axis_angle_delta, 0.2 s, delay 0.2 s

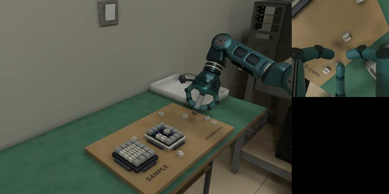R 424 -133 925, 25 -10 -96, -9 -99 7, 27, tips 0 -22 136, 19 11 136, -19 11 136. Base. Camera 361 683 1350, 27 -86 -43, -95 -30 0

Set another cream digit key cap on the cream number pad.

position: -3.7 -1.9 -1.0; rotation: 0.27 0.35 -0.90 31.9; gripper: 2.7; thumb: 0.0 0.0 0.0; index: 0.0 0.0 0.0; middle: 0.0 0.0 0.0
base: 0.0 0.0 0.0
